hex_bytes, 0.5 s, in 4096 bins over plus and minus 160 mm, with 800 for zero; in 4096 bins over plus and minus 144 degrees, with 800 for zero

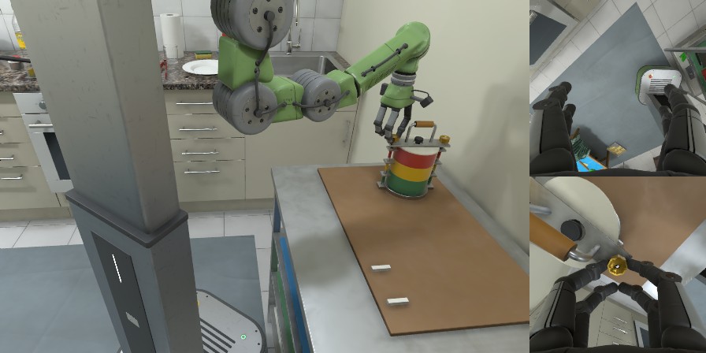R 368 441 892, 0 100 0, -75 0 -66, 24, tips 19 -20 147, 18 20 146, -18 8 143, -18 -7 143. L -450 433 1237, 0 100 0, 83 0 -55, 126, tips 18 74 147, 18 -74 147, -18 -74 147, -18 74 147. Base. Camera 629, 2 56 83, 100 -3 0

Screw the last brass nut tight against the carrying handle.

8718CC7FA7FE7FE4A9BBB8017BC80580083E8058008B382C80074D82A800800800800800800000800800800800800800800800800800800800800800800
